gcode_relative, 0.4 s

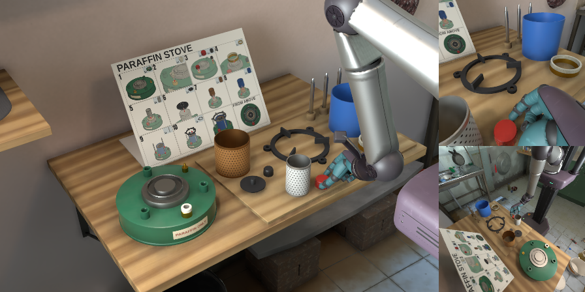R 492 -1 35, 48 38 -79, 62 -78 0, 25, tips 15 19 124, 15 74 126, 6 44 74, -10 40 66, -21 39 59. Base. Camera -318 747 868, 73 -40 -56, -51 -86 -4

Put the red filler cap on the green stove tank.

G91 G1 X1.1 Y0.8 Z-2.5 A0.0 B0.0 C0.0 S17.6
M100 (thumb) 0.2 2.3 0.1
M100 (index) 0.1 -6.1 0.1
